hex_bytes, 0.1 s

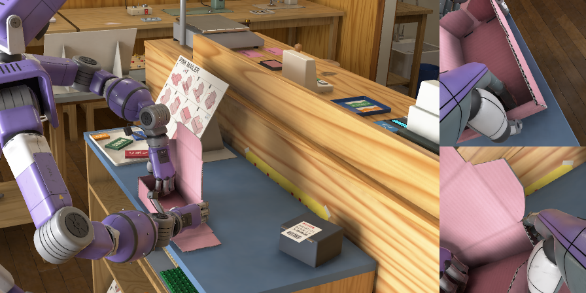R -88 830 1593, -29 34 89, 95 0 31, 96, tips -18 -16 112, 22 121 114, 4 115 124, -14 118 118. L -175 849 1759, -22 91 35, -49 -41 77, 7, tips 15 -39 123, 21 -59 123, 4 -64 122, -12 -64 120. Base. Camera 1670, 1 37 93, 100 -3 0

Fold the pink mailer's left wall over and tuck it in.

8008008008008008000008008008008008008008008008008057D1806800800800800800800FFF7F486284B80C7C5822800800800800800800800800800
